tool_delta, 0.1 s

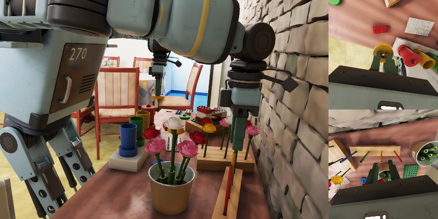R 166 195 477, 0 100 -1, -15 -1 -99, 28. L -19 207 1045, -1 100 -6, -13 -6 -99, 16. Base. Camera 381, 1 26 96, 100 -4 0

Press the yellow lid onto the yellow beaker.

R500500500 L496550486498500500494 B500500500
